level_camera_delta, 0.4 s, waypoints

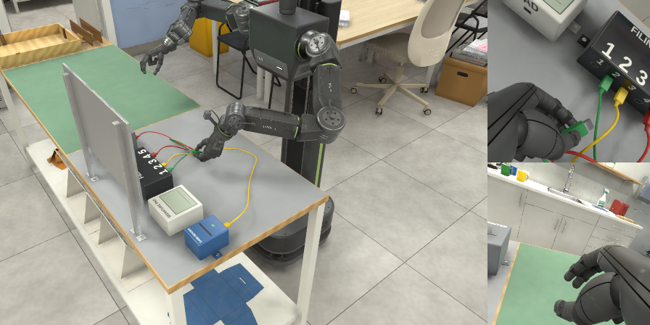R -357 729 1584, -13 90 -42, -95 -24 -21, 27, tips 13 33 104, 18 73 105, 3 73 106, -9 32 49, -18 32 45. L -151 823 1182, -64 48 60, 9 -72 68, 2, tips 15 -41 102, 17 -57 107, 2 -55 108, -8 -32 49, -18 -32 46. Base. Camera 912, 0 60 80, 100 -1 0

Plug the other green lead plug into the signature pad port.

R501499501500500500501t500500500i500500500m500500500r501500500l501500500 L501499501500500500498t499488494i500510498m501508497r500500500l500500500 B528520500
